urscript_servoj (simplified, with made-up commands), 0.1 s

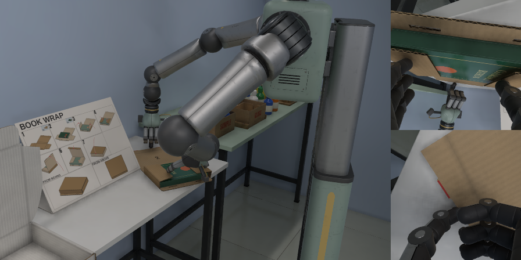R joints 75 31 -114 53 -55 13 9, 603 -321 18, -2 8 -100, -31 95 9, 0, tips 0 -1 145, 23 11 108, 0 11 108, -23 11 108. L joints 47 32 -113 111 16 -39 -30, 384 -75 56, 45 -61 -65, 75 65 -9, 109, tips 0 63 146, 23 -63 147, 0 -64 147, -23 -64 147. Torso joints 818. Base. Camera 43 1305 704, 21 -92 -34, -97 -23 4
right: servoj([1.3057, 0.5398, -1.9973, 0.9198, -0.9604, 0.2200, 0.1613])
right: rq_move(255)
right: set_thumb([0.000, -0.001, 0.145])
right: set_index([0.023, 0.011, 0.108])
right: set_middle([0.000, 0.011, 0.108])
right: set_ring([-0.023, 0.011, 0.108])
left: servoj([0.8137, 0.5587, -1.9681, 1.9298, 0.2813, -0.6883, -0.5263])
left: rq_move(34)
left: set_thumb([0.000, 0.063, 0.146])
left: set_index([0.023, -0.063, 0.147])
left: set_middle([0.000, -0.064, 0.147])
left: set_ring([-0.023, -0.064, 0.147])
set_torso([0.818])
set_base([0.000, 0.000, 0.0000])

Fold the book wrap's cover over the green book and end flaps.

right: servoj([1.2943, 0.5319, -1.9984, 0.9132, -0.9572, 0.2263, 0.1622])
right: set_thumb([0.000, 0.000, 0.146])
right: set_index([0.023, 0.011, 0.109])
right: set_middle([0.000, 0.012, 0.109])
left: servoj([0.8130, 0.5535, -1.9791, 1.9130, 0.2948, -0.6989, -0.5601])
left: rq_move(15)
left: set_thumb([0.000, 0.070, 0.145])
left: set_index([0.023, -0.059, 0.150])
left: set_middle([0.000, -0.066, 0.147])
left: set_ring([-0.023, -0.066, 0.147])
set_torso([0.817])
set_base([0.000, 0.000, 0.0002])
